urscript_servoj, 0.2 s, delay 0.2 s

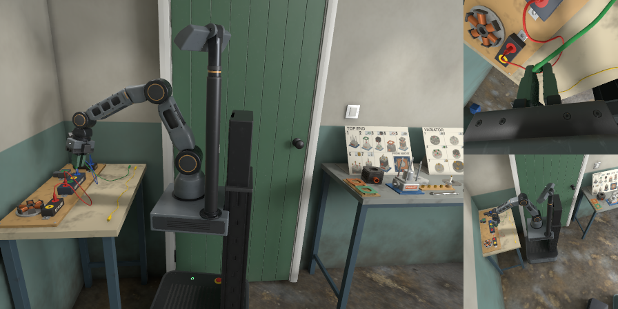R joints -4 17 103 11 50 24, 530 63 172, 19 17 -97, -42 -88 -23, 10. Torso joints 483. Base. Camera -180 1186 631, 4 -95 -32, -100 -6 5
servoj([-0.0728, 0.2915, 1.7890, 0.1997, 0.8706, 0.4169])
rq_move(228)
set_torso([0.483])
set_base([0.000, 0.000, 0.0000])

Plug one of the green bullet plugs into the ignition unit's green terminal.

servoj([-0.0520, 0.3070, 1.7695, 0.0229, 0.7031, 0.3065])
rq_move(254)
set_base([0.000, 0.000, -0.0003])
